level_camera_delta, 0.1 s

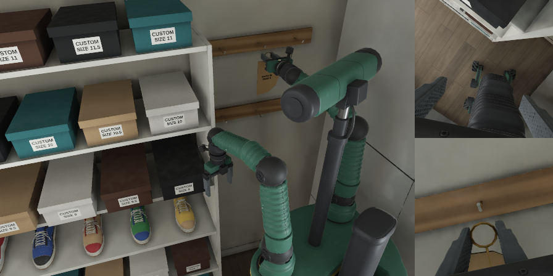R 258 515 1420, -25 0 97, 97 0 25, 36. L 2 924 980, 0 100 0, 78 0 62, 110. Camera 2169, -3 56 83, 100 5 0

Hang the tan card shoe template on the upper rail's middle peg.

R500497500500500500464 L500496500500500500500
